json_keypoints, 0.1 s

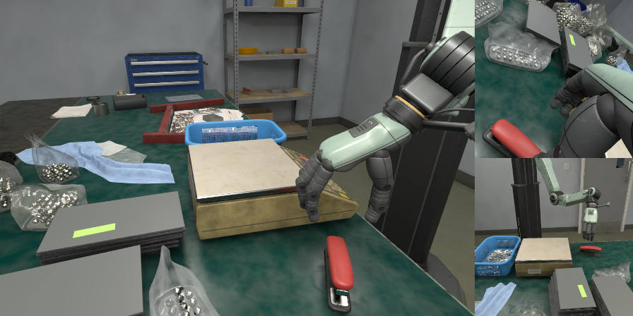R 668 -151 147, 0 0 -100, 39 -92 0, 74, tips 19 10 149, 27 103 150, 5 103 150, -16 104 145. Camera 1098 -108 423, -79 -45 -41, -49 87 -1
{"arm": {"points": [668.3, -151.4, 266.7, 649.4, -107.9, 146.8, 686.2, -194.8, 146.6], "thumb": [19.3, 9.6, 148.9], "index": [27.1, 103.0, 150.2], "middle": [5.3, 103.0, 149.9], "ring": [-16.1, 104.3, 145.4]}}

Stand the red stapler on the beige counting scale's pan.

{"arm": {"points": [665.7, -149.9, 249.6, 651.7, -105.6, 129.3, 680.1, -195.6, 129.9], "thumb": [19.5, 9.3, 148.9], "index": [27.1, 102.8, 150.2], "middle": [5.2, 102.8, 149.8]}}
